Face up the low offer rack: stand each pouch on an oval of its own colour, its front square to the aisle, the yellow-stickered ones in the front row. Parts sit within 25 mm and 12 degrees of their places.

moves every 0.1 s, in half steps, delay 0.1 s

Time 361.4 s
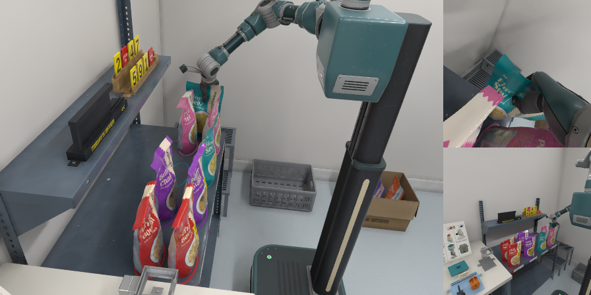C534 R492670598500600496502504600003t518548621i522568628m503565627r487567622l472584610e555572600

Ri499488498
Rt501510495i499488498
hold
R501490498
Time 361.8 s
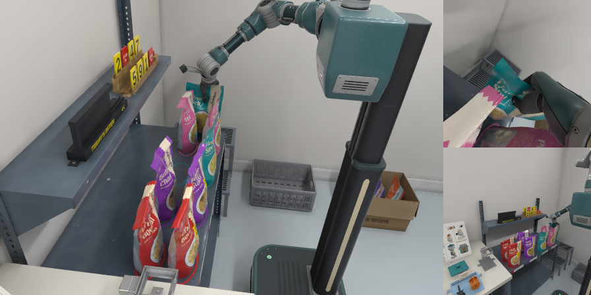C534 R492670598500600496502504600001t518547621i522563628m503563627r487567622l472583610e555572600

R501476498
R502456501
R502438501
R503416502502500501500
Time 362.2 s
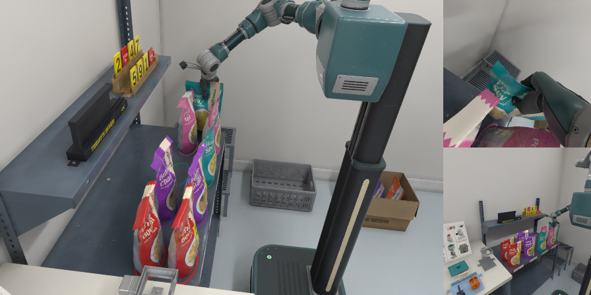C534 R492665598500600496503504600001t518547621i522563628m503563627r487566621l472583610e557571601

R501398498e530460516
R501382498
R501370498503498499500
R501362498503496499500
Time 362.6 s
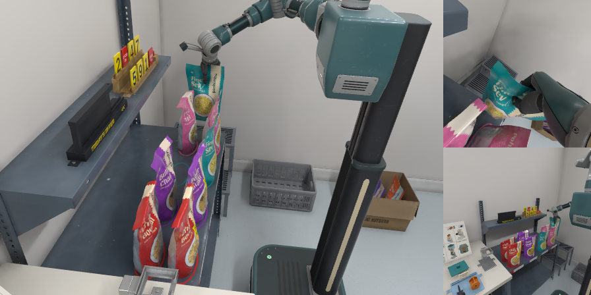C534 R492645599499600497503503600000t518549621i522563628m503562626r487566621l472583610e563564604

R500360496503496499500
R501360491503492499500e525466506
R499362486504488500500i499491498e517466503
R498372473504478500500e517470503
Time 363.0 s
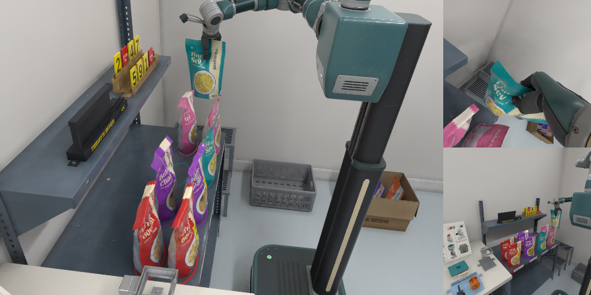C534 R492617598500600499498501600000t519549620i522563628m503562626r487566621l472583610e569558606

R496388457503468499500i499491498
R492418432503456499500i499492498
R486446407502446501500
R483472386502438501500
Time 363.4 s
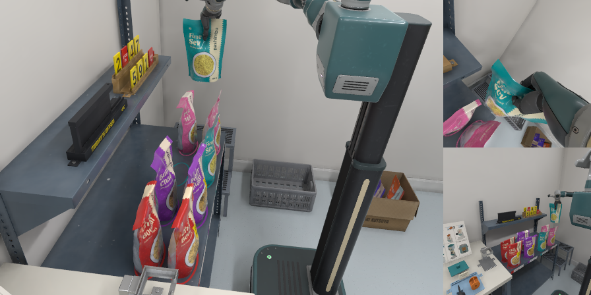C534 R491598589499600502474498597000t519549620i522564628m503562626r487566621l472583610e571553606

R482484376500434500500
R480492373500432500500e470484488
R477492373499432502500e466484486
R475494377499434502500e463484484
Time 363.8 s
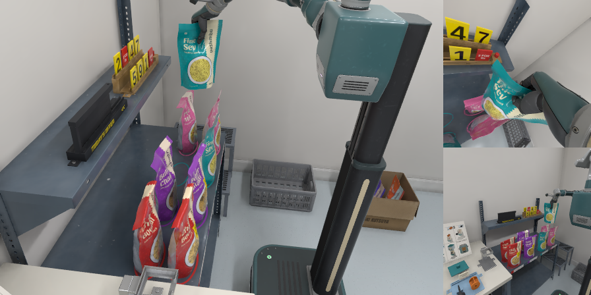C534 R487595565499600502434498575000t519549620i521564628m503562626r487566621l472583610e565550604

R472498382499434502500e461492483
R468498384499432502500e457492478
R466498383499432502500e454494476
R466498388499434502500e453494473
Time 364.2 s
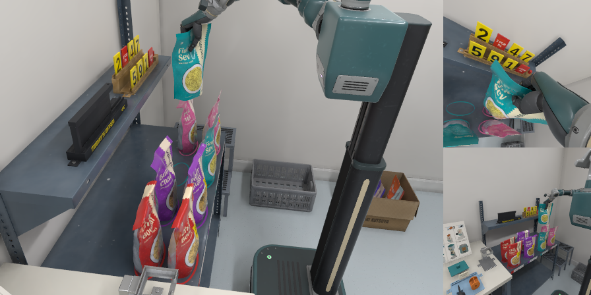C534 R481596541499600502407498537000t519549620i521564628m503562626r487566621l472583610e556547600

R467498393499438502500e455498475
R474498409496446502500e462498474
R480496429496458502500
R487496457499474502500
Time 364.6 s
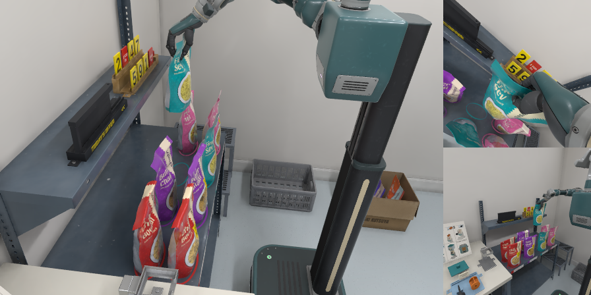C534 R475596521499600501400499497000t519549620i521564628m503562626r487566621l472583610e546546594

R495496481
hold
hold
R501498498
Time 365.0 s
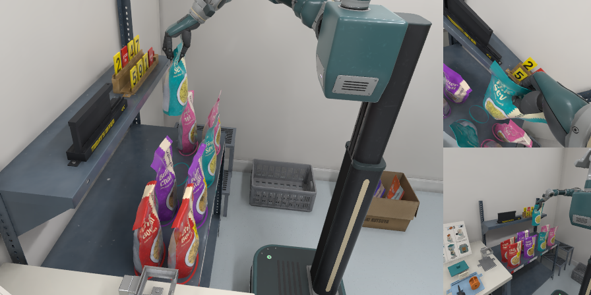C534 R473596518498600500401498489000t519549620i521564628m503562626r487566621l472583610e543546592

hold
hold
hold
hold
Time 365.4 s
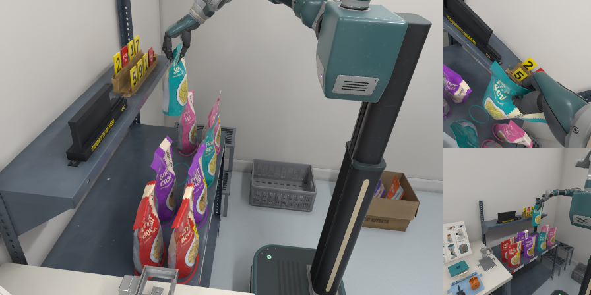C534 R473596518498600500401498489000t519549620i521564628m503562626r487566621l472583610e543546592

hold
hold
hold
hold
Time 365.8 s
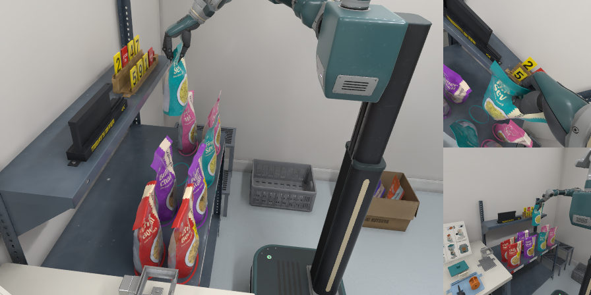C534 R473596518498600500401498490000t519549620i521564628m503562626r487566621l472583610e543546592

hold
hold
hold
hold
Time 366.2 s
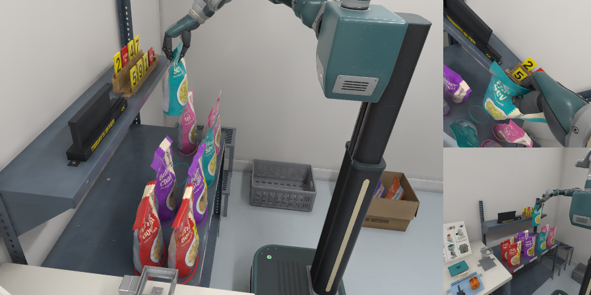C534 R473596518498600500401498490000t519549620i521564628m503562626r487566621l472583610e543546592

hold
hold
hold
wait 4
Ri500491498
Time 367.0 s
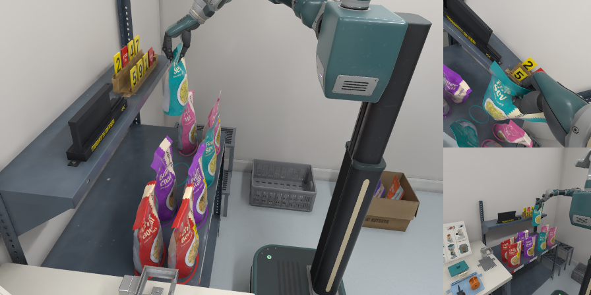C534 R473596518498600500401498490000t519549620i521564628m503562626r487566621l472583610e543546592

hold
hold
hold
hold
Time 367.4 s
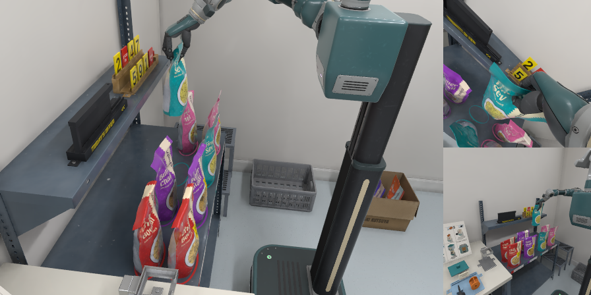C534 R473596518498600500401498490000t519549620i522563628m503562626r487566621l472583610e543546592

hold
hold
hold
hold
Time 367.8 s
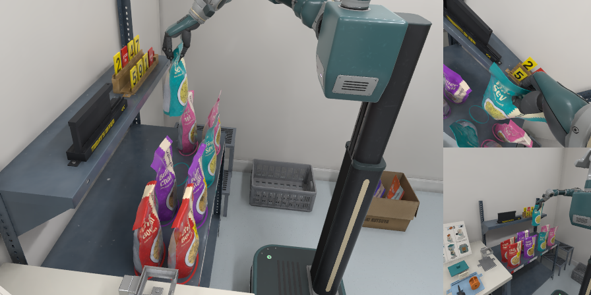C534 R473596518498600500401498490000t519549620i522563628m503562626r487566621l472583610e543546592

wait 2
R504516493
R505538489497502501500
R504570486498504499500
R502590489
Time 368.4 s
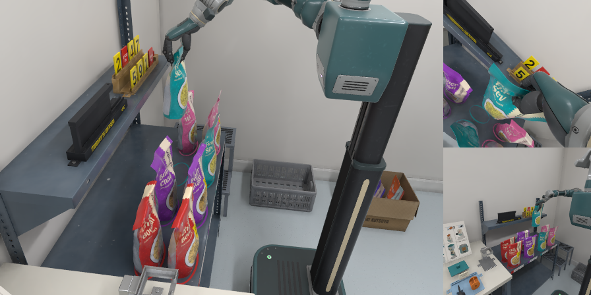C534 R473600517498600500401498490000t519549620i522563628m503562626r487566621l472583610e543548592

R502610492e488544497
R502616497
R504616498
R504616498502502501500
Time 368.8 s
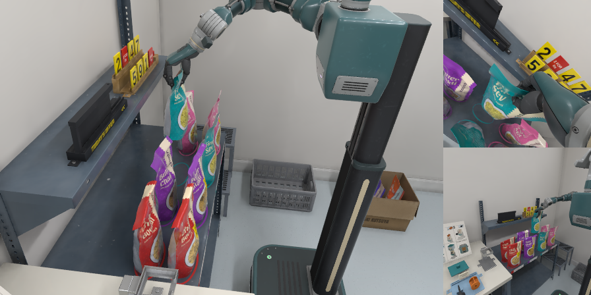C534 R473621516499600499400499491000t519549620i522563628m503562626r487566621l472583610e539557591

R504616498e487556487
R504616498e489556487
R503608499e492556486
R503600499e493556484
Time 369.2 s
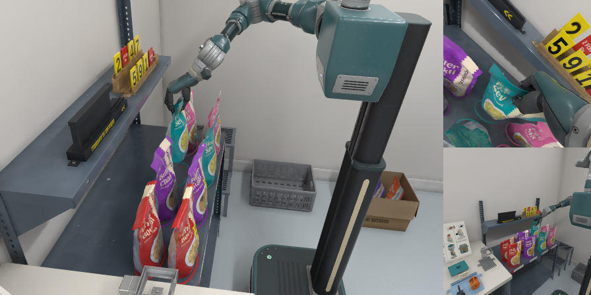C534 R473644516499600499400499492000t519549620i522563628m503562626r487566621l472583610e537568588

R501574498
R503554499
R504536498
R504528498
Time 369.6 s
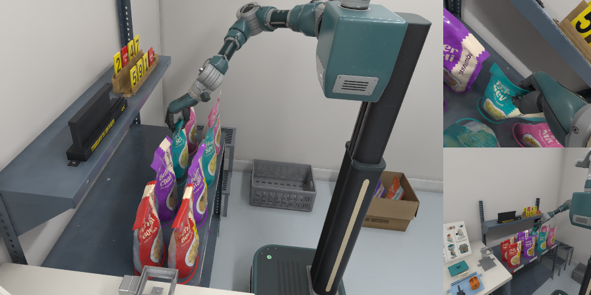C534 R473660516499600499400498492000t519549620i522563628m503562626r487566621l472583610e536578585

R501524498
R500522500
R501520498
R501512498
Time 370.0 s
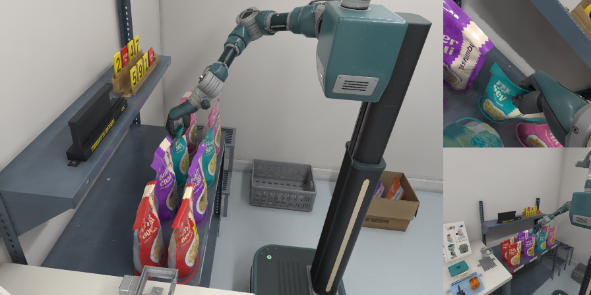C534 R473668516498600499400498492000t519549620i522563628m503562626r487566621l472583610e536582584

R503506499
R503502499
hold
hold
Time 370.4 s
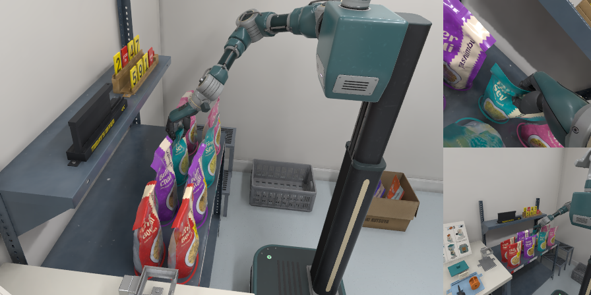C534 R473669516498600499400498492000t519549620i522563628m503562626r487566621l472583610e536583584

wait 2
Rt499504498i499493497m501495499r500497500l500496500
Rt496478505i498501498m501501499r500498500l500485500
R502498497502500501500t495469504i498507496m501507498r500504500l499491500
R506498499t495463502i498514496m501515498r500511500l500499499
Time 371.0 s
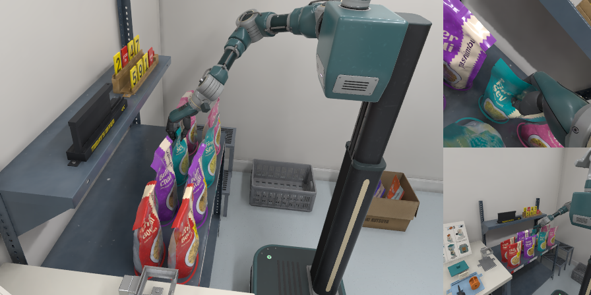C534 R473670516498600499400498492009t517538623i521562626m504562626r487564621l472574610e536583584

R510498499t499477500i500517499m500516500r500512500l500510499
R512492500t501487499i501517501m500517500r500513501l501514500
R511484497t501491500i501516502m499516501r500516501l501512500e500486504
R507474497t501488500i500515501m500517500r500518500l501511498
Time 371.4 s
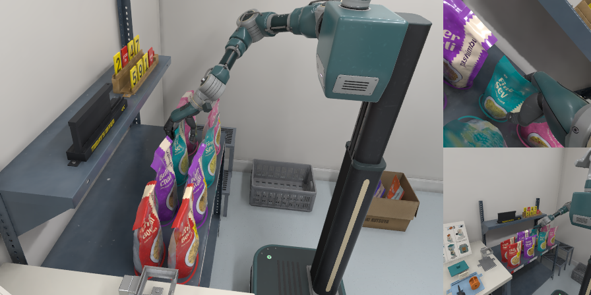C534 R475669516498600500400498492059t514508624i521583625m504582625r487579622l472585610e536583584

R504474498t500487500i500512500m500514500r500517499l500510497
R503480499i500508500m500509500r500511499l499510496
Rt500496500
R501498498
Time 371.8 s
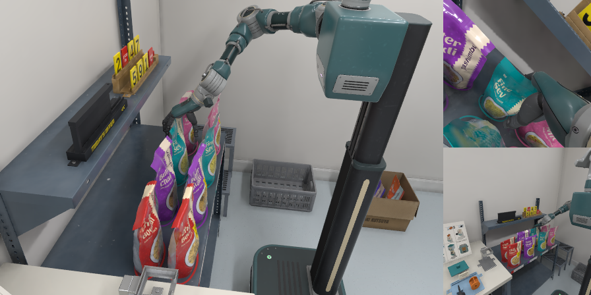C534 R475664516498600500400498492089t515494624i521599626m504599625r487599622l472597606e536580585

hold
hold
hold
hold
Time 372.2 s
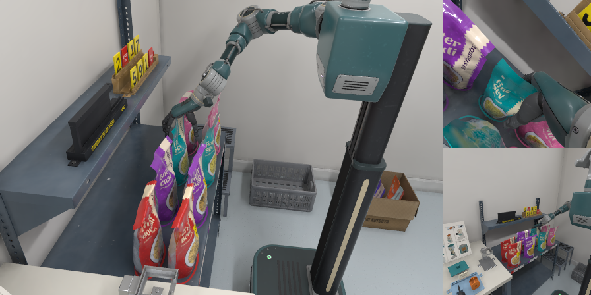C534 R475664516498600500400498492090t515494624i521599626m504599625r487600621l472599605e536580585

R497492498
R489480495
R484456495
R487432494
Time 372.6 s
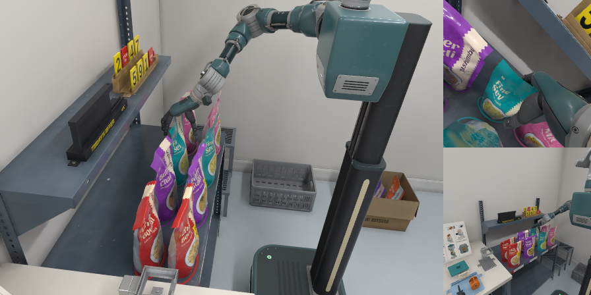C534 R474662515498600500400498492090t515494624i521599626m504599625r487600621l472599605e536579585

R500406496501500498500e502444515
R518392494e509438520
R547396492501500494500e519442526
R579412490501500491500e527454526
